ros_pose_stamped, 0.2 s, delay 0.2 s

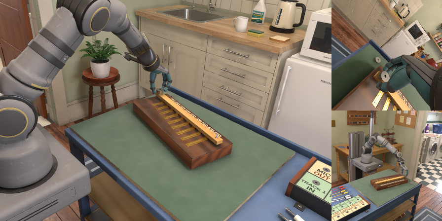R 590 100 92, -1 -1 -100, 100 -8 -1, 34, tips 13 16 104, 20 62 105, 5 63 106. Base. Camera -71 -576 540, 63 60 -49, 71 -70 5
pose: {position: {x: 0.5903, y: 0.0996, z: 0.0924}, orientation: {x: -0.733, y: -0.680, z: 0.008, w: 0.002}}
gripper: {position: 0.0342}
thumb: {thumb_x: 0.0127, thumb_y: 0.0159, thumb_z: 0.1041}
index: {index_x: 0.0202, index_y: 0.0623, index_z: 0.1052}
middle: {middle_x: 0.0051, middle_y: 0.0630, middle_z: 0.1055}
base: {forward: 0.0000, left: 0.0000, turn_left: 0.000}

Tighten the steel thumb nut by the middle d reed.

pose: {position: {x: 0.5921, y: 0.0984, z: 0.0946}, orientation: {x: -0.313, y: -0.950, z: 0.004, w: -0.002}}
gripper: {position: 0.0305}
thumb: {thumb_x: 0.0127, thumb_y: 0.0184, thumb_z: 0.1041}
index: {index_x: 0.0202, index_y: 0.0593, index_z: 0.1051}
middle: {middle_x: 0.0051, middle_y: 0.0595, middle_z: 0.1055}
base: {forward: 0.0000, left: -0.0001, turn_left: 0.000}
